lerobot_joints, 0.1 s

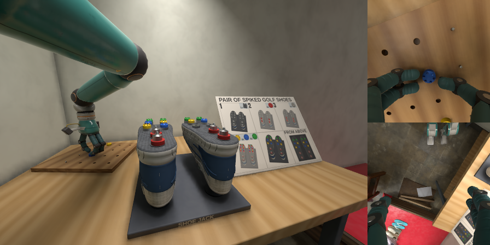R joints 106 60 -48 105 110 -114 -14, 412 -151 347, 0 0 -100, 1 100 0, 126, tips 0 -75 146, 12 74 147, -12 74 147. L joints 94 50 129 83 88 72 1, 232 694 27, 0 -1 -100, -40 92 0, 27, tips 0 22 130, 12 -22 130, -12 -22 130. Torso joints 457. Base. Head 46 11. Camera 171 67 257, 68 70 -19, 72 -70 0
{"right_j1.pos": 105.6, "right_j2.pos": 59.8, "right_j3.pos": -48.4, "right_j4.pos": 104.8, "right_j5.pos": 110.2, "right_j6.pos": -114.3, "right_j7.pos": -14.4, "right_grip.pos": 100, "right_thumb_x.pos": 0.0, "right_thumb_y.pos": -74.9, "right_thumb_z.pos": 145.6, "right_index_x.pos": 11.5, "right_index_y.pos": 73.6, "right_index_z.pos": 146.7, "right_middle_x.pos": -11.5, "right_middle_y.pos": 73.6, "right_middle_z.pos": 146.7, "left_j1.pos": 93.6, "left_j2.pos": 50.1, "left_j3.pos": 128.8, "left_j4.pos": 83.0, "left_j5.pos": 87.9, "left_j6.pos": 71.8, "left_j7.pos": 0.6, "left_grip.pos": 21, "left_thumb_x.pos": 0.0, "left_thumb_y.pos": 22.4, "left_thumb_z.pos": 129.6, "left_index_x.pos": 11.5, "left_index_y.pos": -21.6, "left_index_z.pos": 130.3, "left_middle_x.pos": -11.5, "left_middle_y.pos": -21.9, "left_middle_z.pos": 130.4, "t1.pos": 456.8, "forward.pos": 0.0, "left.pos": 0.0, "turn_left.pos": 0.0, "pan.pos": 45.7, "tilt.pos": 11.1}

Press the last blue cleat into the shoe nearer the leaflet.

{"right_j1.pos": 105.6, "right_j2.pos": 59.9, "right_j3.pos": -48.4, "right_j4.pos": 104.8, "right_j5.pos": 110.2, "right_j6.pos": -114.4, "right_j7.pos": -14.4, "right_grip.pos": 100, "right_thumb_x.pos": 0.0, "right_thumb_y.pos": -74.9, "right_thumb_z.pos": 145.6, "right_index_x.pos": 11.5, "right_index_y.pos": 73.6, "right_index_z.pos": 146.8, "right_middle_x.pos": -11.5, "right_middle_y.pos": 73.6, "right_middle_z.pos": 146.8, "left_j1.pos": 92.8, "left_j2.pos": 50.0, "left_j3.pos": 129.8, "left_j4.pos": 82.8, "left_j5.pos": 88.5, "left_j6.pos": 71.2, "left_j7.pos": 0.5, "left_grip.pos": 22, "left_thumb_x.pos": 0.0, "left_thumb_y.pos": 23.1, "left_thumb_z.pos": 128.9, "left_index_x.pos": 11.5, "left_index_y.pos": -21.7, "left_index_z.pos": 130.3, "left_middle_x.pos": -11.5, "left_middle_y.pos": -22.0, "left_middle_z.pos": 130.3, "t1.pos": 456.9, "forward.pos": 0.0, "left.pos": -0.1, "turn_left.pos": 0.0, "pan.pos": 45.7, "tilt.pos": 11.1}
